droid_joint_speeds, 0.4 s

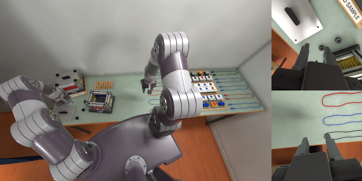R joints 15 1 54 105 1 20 -1, 328 -259 205, 0 1 -100, -25 -97 -1, 44. L joints 18 53 19 77 1 31 8, 497 333 124, 0 -1 -100, 46 -89 0, 38. Torso joints 829. Base. Camera 4 -26 888, 45 -19 -87, -39 -92 0

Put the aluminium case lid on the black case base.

[0.00, 0.00, 0.00, 0.00, 0.00, 0.00, 0.00, 0.53, 0.36, 0.53, -0.17, -0.55, 0.01, 0.18, 0.93, 0.59, 0.000, 0.000, 0.000, 0.000]
